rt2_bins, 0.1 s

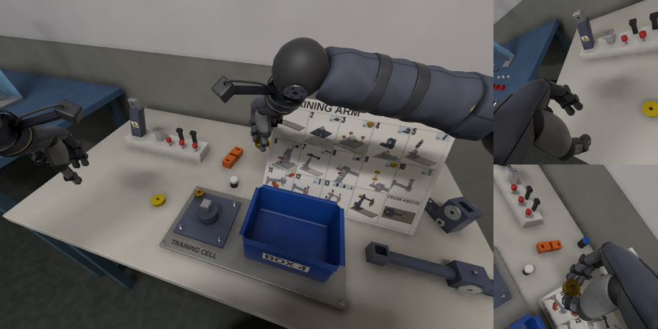R 517 -16 227, 0 0 -100, 97 25 0, 19, tips 16 27 125, 24 61 126, 6 61 125, -10 43 56, -22 42 51. L 431 380 203, 1 0 -100, -91 -42 0, 38, tips 15 -20 124, 24 -73 125, 6 -73 125, -10 -40 66, -22 -39 60. Base. Head 2 44. Camera 132 3 524, 72 3 -70, 4 -100 0

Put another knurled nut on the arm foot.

0 123 138 110 128 128 128 244 128 128 128 128 128 128 128 128 128 128 128 128 128 128 128 128 128 128 128 128 128 154 128 128 128 128 128 128 128 128 128 128 128 128 128 128 128 128 128 128 128 128
